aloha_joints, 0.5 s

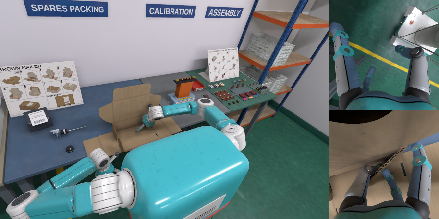R joints 73 35 -73 102 -135 79 58, 529 -82 808, 52 5 -85, -76 -43 -49, 0, tips 0 -10 124, 76 0 122, 0 1 120, -76 0 122. L joints 30 59 -51 135 -127 82 -35, 308 220 724, 11 -17 -98, -30 -94 13, 66, tips 0 40 123, 94 0 111, 0 -40 123, -96 0 108. Torso joints 360. Base. Camera -255 329 1663, 64 -45 -63, -48 -87 14
[0.522, 1.025, -0.895, 2.358, -2.225, 1.439, -0.605, 0.52, 0.000, 0.040, 0.123, 0.094, 0.000, 0.111, 0.000, -0.040, 0.123, -0.096, 0.000, 0.108, 1.268, 0.618, -1.273, 1.782, -2.359, 1.384, 1.004, 0.00, 0.000, -0.010, 0.124, 0.076, 0.000, 0.122, 0.000, 0.001, 0.120, -0.076, 0.000, 0.122, 0.360, 0.000, 0.000, 0.000]

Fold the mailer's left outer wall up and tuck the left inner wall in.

[0.527, 1.067, -0.810, 2.451, -2.255, 1.370, -0.574, 0.53, 0.000, 0.040, 0.123, 0.097, 0.000, 0.108, 0.000, -0.040, 0.123, -0.097, 0.000, 0.108, 1.256, 0.612, -1.285, 1.770, -2.369, 1.371, 1.003, 0.00, 0.000, 0.020, 0.102, 0.076, 0.000, 0.121, 0.000, -0.029, 0.090, -0.076, 0.000, 0.121, 0.360, 0.000, 0.000, 0.000]
